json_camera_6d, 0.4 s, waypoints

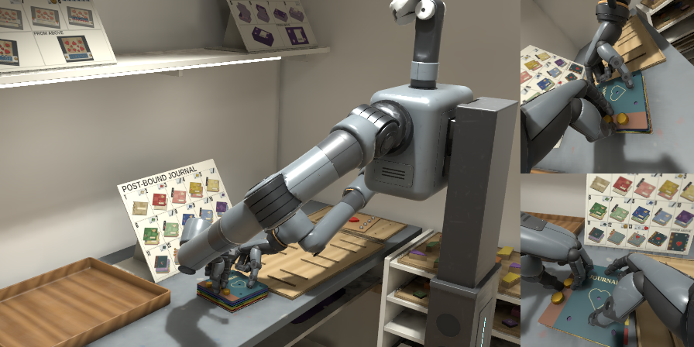R -57 290 1763, -39 91 -13, -66 -18 73, 55, tips 20 -2 123, 28 95 125, 6 44 74, -13 41 65. L -109 302 1704, 0 95 32, -27 31 -91, 16, tips 17 -29 123, 24 -57 124, 6 -66 124, -13 -40 66. Base. Camera 806, 3 -96 -27
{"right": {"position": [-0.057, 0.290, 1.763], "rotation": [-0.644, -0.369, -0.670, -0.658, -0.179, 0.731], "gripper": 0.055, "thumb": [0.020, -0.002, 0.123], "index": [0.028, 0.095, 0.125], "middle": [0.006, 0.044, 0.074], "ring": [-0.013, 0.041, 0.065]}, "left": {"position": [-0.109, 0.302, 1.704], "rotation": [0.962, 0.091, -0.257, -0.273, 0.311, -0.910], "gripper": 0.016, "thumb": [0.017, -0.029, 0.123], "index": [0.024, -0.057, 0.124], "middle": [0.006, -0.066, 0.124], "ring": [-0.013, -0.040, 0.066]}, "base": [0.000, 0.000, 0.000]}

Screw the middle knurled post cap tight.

{"right": {"position": [-0.058, 0.297, 1.766], "rotation": [-0.647, -0.364, -0.670, -0.655, -0.183, 0.733], "gripper": 0.052, "thumb": [0.016, -0.001, 0.124], "index": [0.027, 0.093, 0.125], "middle": [0.006, 0.044, 0.074], "ring": [-0.013, 0.040, 0.065]}, "left": {"position": [-0.112, 0.313, 1.705], "rotation": [0.875, 0.146, -0.461, -0.483, 0.270, -0.833], "gripper": 0.000, "thumb": [0.022, -0.067, 0.106], "index": [0.023, -0.040, 0.116], "middle": [0.006, -0.049, 0.116], "ring": [-0.013, -0.040, 0.061]}, "base": [0.000, 0.000, 0.000]}
